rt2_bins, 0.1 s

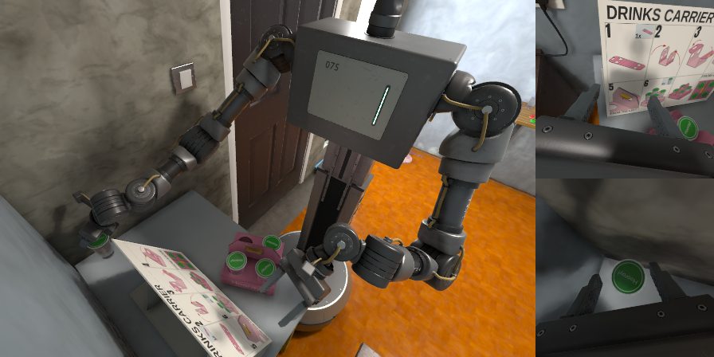R 681 -495 892, 26 -55 -80, -90 -43 0, 72. L 533 90 994, 69 -28 -67, -38 -93 0, 72. Base. Camera 732 178 1581, -60 -41 -69, -60 80 6

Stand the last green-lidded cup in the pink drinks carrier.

0 129 125 120 128 128 128 88 128 128 128 128 128 128 88 128 128 128
